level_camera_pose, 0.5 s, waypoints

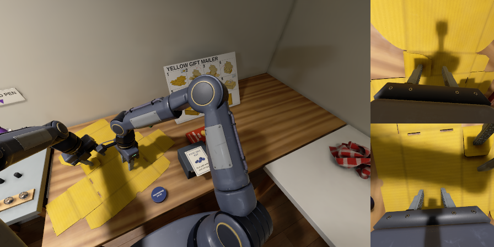R -248 617 341, -16 97 -16, -71 0 70, 44. L -386 605 361, 18 97 18, 68 -26 69, 50. Base. Camera 633, 0 73 68, 100 0 0
R438654335484597484429500570044 L404651340518597518568474569050 B500500500

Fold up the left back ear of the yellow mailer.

R438657335484597484429500570044 L398643331507600506570491571050
